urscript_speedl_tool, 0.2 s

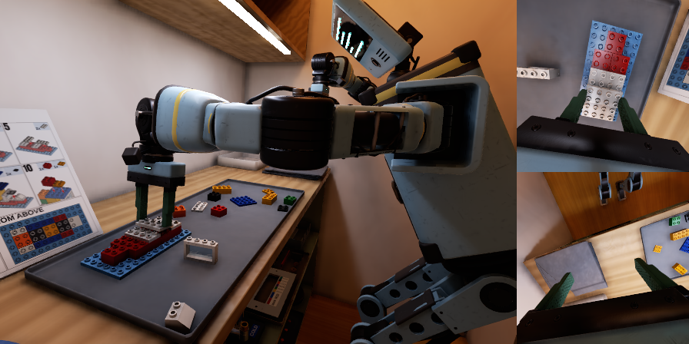R 243 0 1102, 1 100 0, -46 0 -89, 110. L -206 227 520, -3 99 -12, -92 1 38, 57. Camera 1125, 1 22 98, 100 -6 0

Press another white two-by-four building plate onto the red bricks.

speedl(in_tool([0.000, 0.000, 0.000, 0.00, 0.00, 0.00]), a=5) # right
rq_move(0) # right
speedl(in_tool([-0.016, 0.000, 0.009, 0.00, 0.00, 0.00]), a=5) # left
rq_move(147) # left
